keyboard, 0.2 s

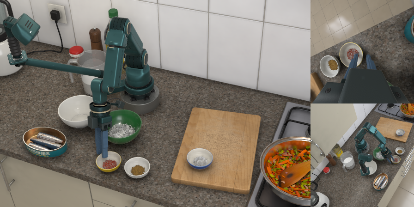R -239 1193 1204, -5 94 -35, -61 25 75, 26. Camera 2128, -3 64 77, 100 5 0

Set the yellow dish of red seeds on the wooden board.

> f1
